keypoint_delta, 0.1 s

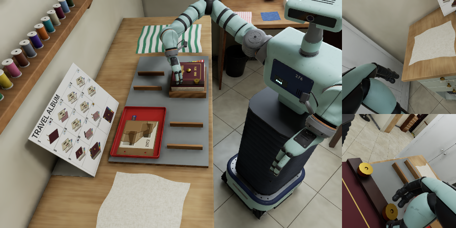R -29 778 907, 0 100 1, 18 0 -98, 31, tips 8 16 104, 21 61 105, 4 60 105. L 262 593 337, 0 100 0, 83 0 56, 81, tips 13 10 103, 18 -89 104, 3 -90 105. Base. Camera 1798, -6 75 66, 100 8 0

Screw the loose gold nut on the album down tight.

R505468496496500520504500479t505490500i499510500m501511500 L500500500500500500500500500 B500500500
